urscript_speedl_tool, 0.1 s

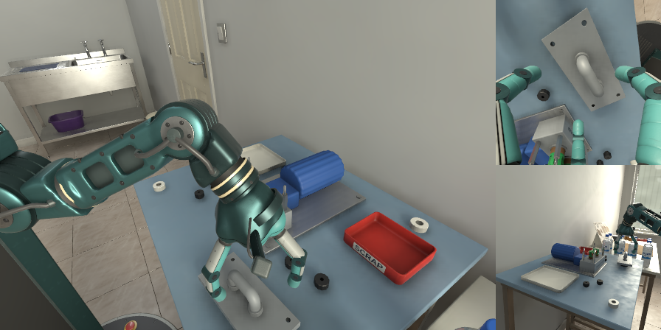R -14 348 256, 0 100 0, -93 0 37, 110, tips 0 -63 153, 55 32 152, -55 31 153. Base. Camera 435, -3 52 85, 100 6 0

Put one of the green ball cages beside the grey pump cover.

speedl(in_tool([-0.025, -0.001, -0.095, 0.00, 0.00, 0.00]), a=5)
rq_move(94)
set_thumb([0.000, 0.017, 0.000])
set_index([-0.034, -0.020, 0.000])
set_middle([0.032, -0.018, 0.000])
set_base([0.000, 0.000, 0.00])
